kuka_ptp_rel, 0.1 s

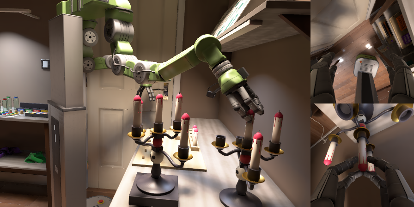R joints 87 20 49 46 36 -90 -75, 152 -874 1090, 18 -62 -76, 97 26 2, 17, tips 19 -15 147, 18 18 147, -18 7 143, -18 -7 143. L joints -2 -4 90 7 142 115 -116, 546 180 966, 0 0 -100, 17 -99 0, 126, tips 18 74 147, 18 -74 147, -18 -74 147, -18 74 147. Torso joints 789. Base. Camera -474 -1161 1217, 63 75 -17, 77 -64 4

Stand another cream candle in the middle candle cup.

R: GRIP(21.2)
R: SET_thumb({thumb_x 0.0, thumb_y -1.3, thumb_z 0.2})
R: SET_index({index_x 0.0, index_y 1.4, index_z 0.1})
R: SET_middle({middle_x 0.0, middle_y 1.1, middle_z 0.1})
R: SET_ring({ring_x 0.0, ring_y -1.1, ring_z 0.1})
